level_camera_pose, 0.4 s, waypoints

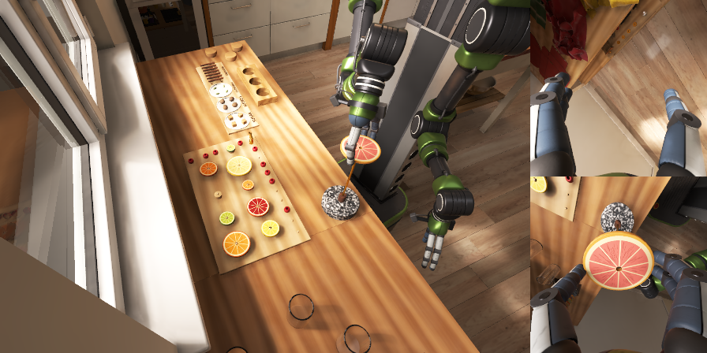R 236 531 505, 14 98 -10, 57 0 82, 90, tips 0 -54 145, 12 52 147, -12 54 147. L 537 923 398, -8 89 -45, 39 45 80, 126, tips 0 75 145, 12 -74 147, -12 -74 147. Base. Camera 1640, 0 79 61, 100 0 0
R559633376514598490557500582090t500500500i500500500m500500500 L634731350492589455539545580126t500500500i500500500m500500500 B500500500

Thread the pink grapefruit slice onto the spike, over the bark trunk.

R559641376517598488557500582075t500504501i500497500m500497501
